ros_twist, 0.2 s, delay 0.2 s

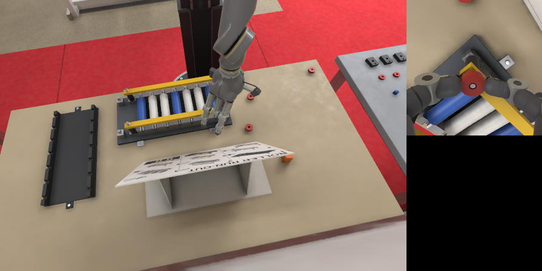R 564 23 942, 2 -2 -100, 76 -64 3, 23, tips 0 -26 158, 30 96 176, 0 21 160, -30 95 176. Base. Camera 988 -84 1594, -44 2 -90, 11 99 -3

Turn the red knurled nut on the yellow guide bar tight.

twist: {linear: {x: -0.001, y: 0.000, z: 0.003}, angular: {x: 0.00, y: -0.01, z: 0.06}}
gripper: {position: 0.021}
thumb: {thumb_x: 0.000, thumb_y: -0.016, thumb_z: 0.013}
index: {index_x: 0.000, index_y: 0.005, index_z: 0.001}
middle: {middle_x: 0.000, middle_y: 0.017, middle_z: 0.010}
ring: {ring_x: 0.000, ring_y: 0.000, ring_z: 0.006}
cmd_vel: {linear: {x: 0.000, y: 0.000}, angular: {z: 0.00}}
